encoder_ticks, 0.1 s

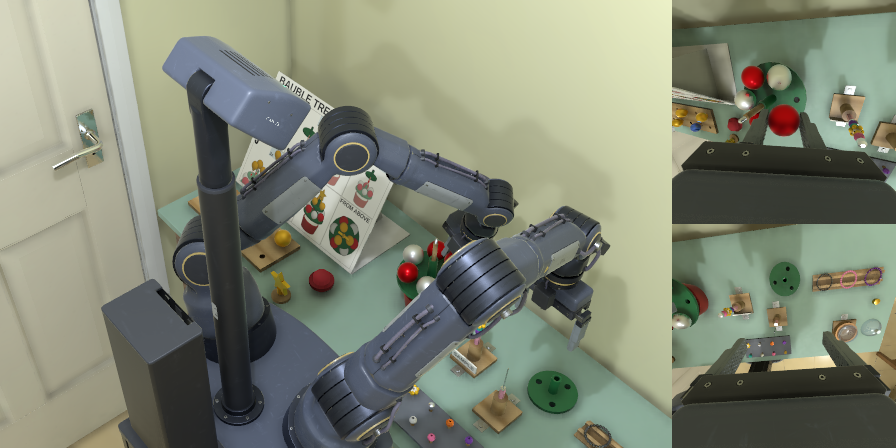R joints 6 17 5 98 -23 66 10, 444 -278 280, 0 0 -100, -2 -100 0, 110. L joints -43 60 -15 73 -20 70 39, 500 -16 185, 2 31 -95, -7 -95 -31, 43. Torso joints 557. Base. Camera -499 -785 1497, 47 54 -70, 76 -65 2
2114,2242,2106,3162,1781,2804,2160,110,1562,2729,1872,2876,1820,2847,2488,43,557,0,0,2048

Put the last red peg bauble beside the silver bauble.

2114,2242,2106,3162,1781,2804,2160,110,1567,2743,1872,2878,1819,2830,2492,34,557,0,0,2048
